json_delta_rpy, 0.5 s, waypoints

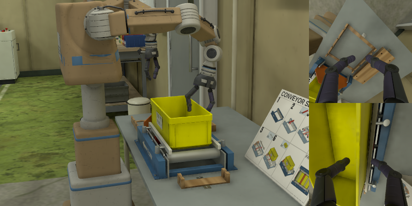R 399 -202 174, -28 1 -96, 96 -5 -28, 50, tips 0 -34 146, 0 33 147. L 337 273 235, 0 0 -100, 77 64 0, 24, tips 0 21 146, 0 -20 147. Base. Camera -177 -1708 613, 25 94 -24, 96 -26 -3

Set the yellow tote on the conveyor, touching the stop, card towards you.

{"right": {"position": {"x": 0.0, "y": 0.0, "z": 112.0}, "rotation": {"roll": -0.1, "pitch": -0.5, "yaw": 0.0}, "thumb": {"thumb_x": 0.0, "thumb_y": -0.1, "thumb_z": 0.0}, "index": {"index_x": 0.0, "index_y": 0.7, "index_z": -1.3}}, "left": {"position": {"x": -0.2, "y": -0.4, "z": 0.5}, "rotation": {"roll": 0.1, "pitch": -0.1, "yaw": 0.0}, "index": {"index_x": 0.0, "index_y": 0.1, "index_z": 0.0}}, "base": {"forward": 0.0, "left": 0.1, "turn_left": 0.0}}
